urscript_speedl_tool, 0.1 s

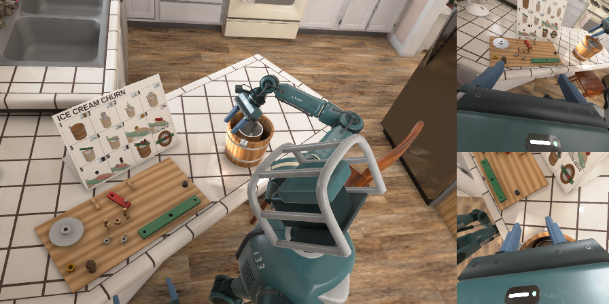R 148 932 951, -53 81 -25, -43 0 90, 51. L -70 851 294, -27 45 85, 93 -9 35, 110. Base. Camera 1150, 11 75 65, 99 -15 0

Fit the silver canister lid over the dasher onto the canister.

speedl(in_tool([0.165, -0.047, 0.163, -0.06, -0.02, 0.10]), a=5) # right
rq_move(138) # right
speedl(in_tool([0.000, 0.000, 0.000, 0.00, 0.00, 0.00]), a=5) # left
rq_move(0) # left
set_base([0.000, 0.000, 0.00])
